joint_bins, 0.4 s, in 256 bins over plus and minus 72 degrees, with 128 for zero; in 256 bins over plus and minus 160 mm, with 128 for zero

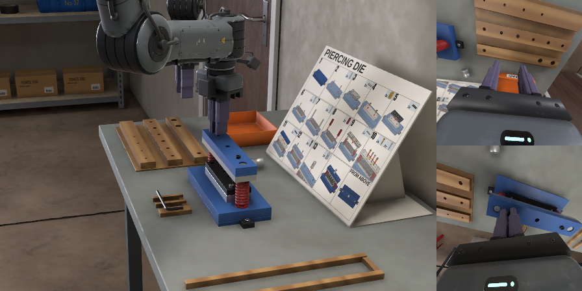R joints 9 -6 -41 77 -39 -88 -127, 337 76 137, 0 0 -100, 47 -88 0, 8. L joints 29 58 -66 104 -65 -34 121, 323 313 154, 0 0 -100, 0 100 0, 40. Torso joints 673. Base. Camera -65 -1207 605, 28 89 -35, 96 -29 1

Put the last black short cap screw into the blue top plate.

123 129 123 133 166 127 180 0 128 128 128 128 128 128 128 109 128 128 128 128
